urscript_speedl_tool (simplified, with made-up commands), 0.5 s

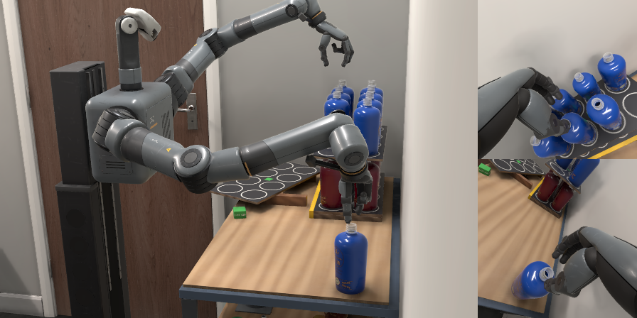R 254 588 1457, 0 100 0, 40 0 92, 40, tips 17 18 124, 26 75 125, 6 75 124, -13 40 67. L 307 326 2124, 0 100 0, -98 0 21, 40, tips 17 -19 123, 26 -75 125, 6 -75 125, -13 -40 67. Base. Camera 803, -1 29 96, 100 3 0

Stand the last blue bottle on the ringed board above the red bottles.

right: speedl(in_tool([0.000, 0.000, 0.029, 0.00, 0.00, -0.01]), a=5)
right: rq_move(168)
right: set_thumb([0.000, 0.012, 0.000])
right: set_index([0.000, -0.008, 0.000])
right: set_middle([0.000, -0.008, -0.001])
right: set_ring([0.000, 0.000, 0.000])
left: speedl(in_tool([0.000, 0.000, 0.000, 0.00, 0.00, 0.00]), a=5)
left: rq_move(149)
left: set_thumb([0.000, 0.000, 0.000])
left: set_index([0.000, 0.000, 0.000])
left: set_middle([0.000, 0.000, 0.000])
left: set_ring([0.000, 0.000, 0.000])
set_base([0.000, 0.000, -0.002])
